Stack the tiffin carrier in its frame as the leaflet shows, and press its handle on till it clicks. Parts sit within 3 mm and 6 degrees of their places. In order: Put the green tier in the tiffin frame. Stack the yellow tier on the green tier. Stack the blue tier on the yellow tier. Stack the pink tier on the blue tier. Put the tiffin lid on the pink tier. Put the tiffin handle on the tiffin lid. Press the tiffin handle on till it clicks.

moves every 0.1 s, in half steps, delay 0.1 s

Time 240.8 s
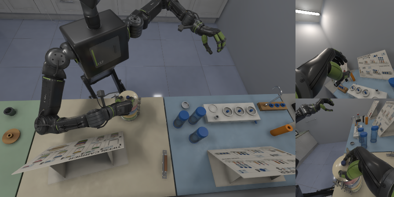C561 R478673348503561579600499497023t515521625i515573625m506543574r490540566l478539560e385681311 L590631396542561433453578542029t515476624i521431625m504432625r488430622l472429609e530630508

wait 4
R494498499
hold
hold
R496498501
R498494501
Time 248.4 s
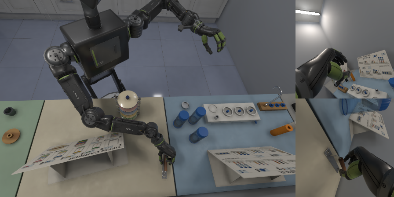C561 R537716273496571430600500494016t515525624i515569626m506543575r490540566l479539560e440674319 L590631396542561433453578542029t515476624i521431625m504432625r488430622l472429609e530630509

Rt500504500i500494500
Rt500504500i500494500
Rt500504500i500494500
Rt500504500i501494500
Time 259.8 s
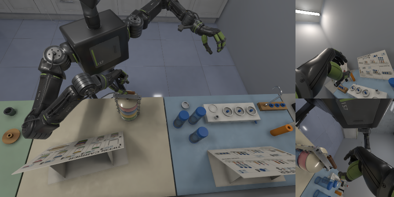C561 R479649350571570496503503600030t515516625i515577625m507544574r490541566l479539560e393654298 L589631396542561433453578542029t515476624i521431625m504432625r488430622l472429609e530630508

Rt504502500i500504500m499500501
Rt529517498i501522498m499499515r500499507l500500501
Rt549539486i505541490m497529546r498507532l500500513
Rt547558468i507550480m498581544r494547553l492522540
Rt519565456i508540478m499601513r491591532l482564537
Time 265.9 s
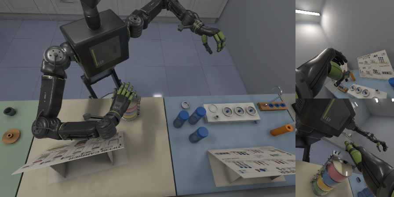C561 R474671340513589543523455586029t554604576i527643597m505652604r484636606l461614594e395665301 L590631396542561433453578542029t515476624i521431625m504432625r488430622l472429609e530631508

R487410467m500501499l498509492e511450485
R485416457l497514489e508450487
R481430445500500500500i500499500r499503497l498511491
R480444439t501500500i500499500l499505495
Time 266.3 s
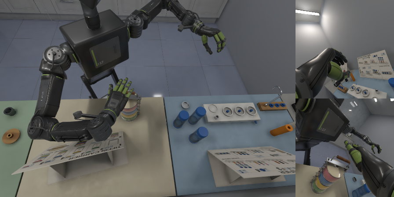C561 R471653333512590542524456587029t556604575i527641600m505653602r483642600l461618590e398655298 L589631396542561433453578542029t515476624i521431625m504432625r488430622l472429609e530630508

R482466449i500503496l500502498
R486480466t499500500l500502497
R493492486l500502497
R495496496
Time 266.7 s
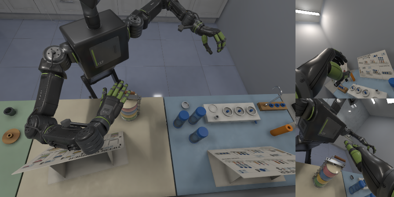C561 R468645322512590543524456586028t556604575i526640601m505653602r482645597l460622586e399650297 L590631396542561433453578542029t515476624i521431625m504432625r488430622l472429609e530630509

hold
hold
Rl500500501
hold
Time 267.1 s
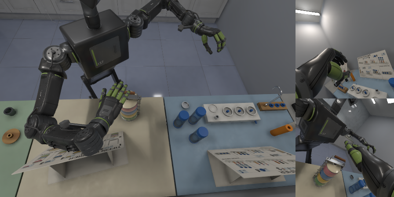C561 R468644321512590542524456587029t555604575i526640601m505653602r482645597l460623584e399649297 L590631396542561433453578542029t515476624i521431625m504432625r488430622l472429609e530630509

hold
R498498501l500500499
hold
Rl499500500
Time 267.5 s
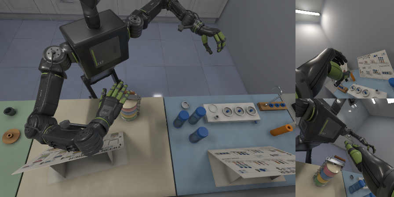C561 R468644322512590542524456587029t555604575i526641601m505653602r482645597l460623585e399649297 L590631396542561433453578542029t515476624i521431625m504432625r488430622l472429609e530630509

hold
Rl500499501
Rl501500500
hold
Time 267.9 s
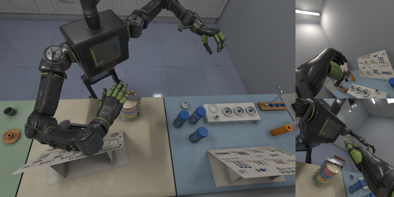C561 R468644321512590542524456587029t555604575i526641601m505653602r482645597l460623586e399649297 L590631396542561433453578542029t515476624i521431625m504432625r488430622l472429609e530630509

Rl500500499
Rl500499500
Ri500499500
Ri501503496
Rl500500501
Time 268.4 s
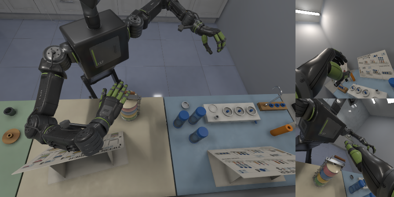C561 R468644322512590542524456587028t555604575i526640601m505653602r482645597l460622585e399649297 L590631396542561433453578542029t515476624i521431625m504432625r488430622l472429609e530630509

hold
hold
Ri500503496
Ri500499500
Ri500503496l500500499
hold
hold
hold
Ri500499500
Ri500503496l500500501
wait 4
Ri500499500l500500499
Ri501503496
done
